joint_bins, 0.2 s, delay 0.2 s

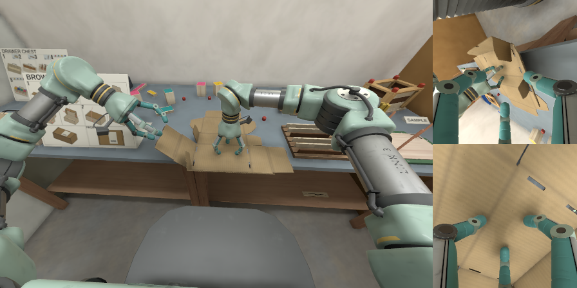R joints 97 13 -100 82 -113 99 37, 532 -22 17, 0 0 -100, -100 -2 0, 68, tips 0 -42 147, 36 21 146, -37 21 146. L joints 72 57 -48 100 -95 105 107, 467 219 163, 0 -71 -71, -9 70 -70, 68, tips 0 42 146, 36 -21 147, -36 -21 147. Torso joints 207. Base. Head 3 45. Camera 103 6 466, 71 4 -70, 5 -100 0

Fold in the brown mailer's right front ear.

143 140 131 144 134 138 127 134 128 128 128 128 128 128 128 128 128 145 120 126 128 124 138 137 179 128 139 128 137 122 128 119 122 128 128 128 128 128 128 128
